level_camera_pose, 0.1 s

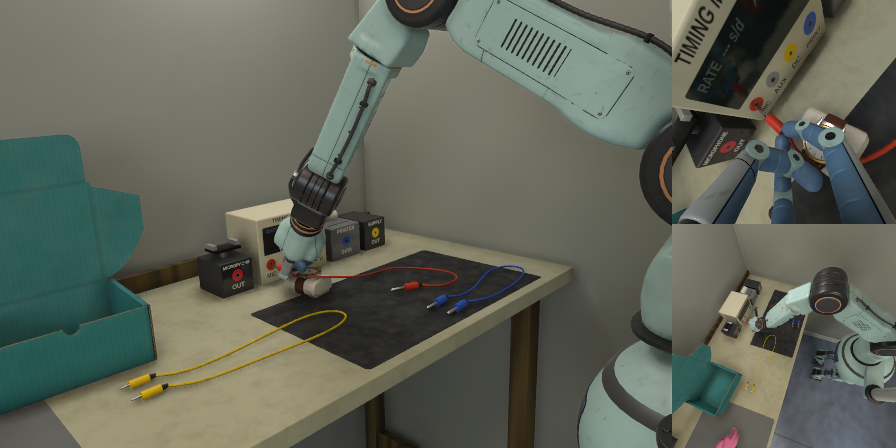R -109 343 1030, -30 73 61, 59 64 -49, 14, tips 0 27 100, 9 1 144, -8 3 145. Base. Camera 391, -1 24 97, 100 5 0
R473586508470573561559564451014t500500500i500500500m500500500 B500500500

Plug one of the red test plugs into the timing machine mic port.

R472586509470573561559564451000t500500499i493501497m506498497
